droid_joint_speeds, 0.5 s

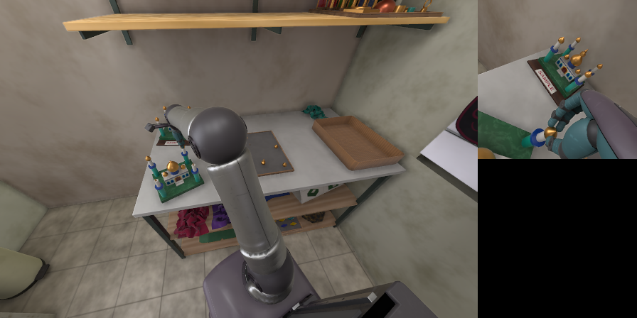R joints -13 29 -8 80 -5 34 14, 672 78 973, 0 0 -100, 100 -5 0, 12, tips 15 30 124, 24 56 124, 6 58 125, -10 43 56, -22 42 51. Torso joints 577. Base. Camera 14 116 1466, 62 -34 -71, -47 -88 0

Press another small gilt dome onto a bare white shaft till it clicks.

[0.00, 0.00, 0.00, 0.00, 0.00, 0.00, 0.00, 0.67, 0.000, -0.014, 0.000, 0.000, 0.024, 0.002, 0.000, 0.022, 0.000, 0.001, -0.003, 0.015, 0.001, -0.004, 0.013, 0.000, 0.000, 0.000, 0.000]
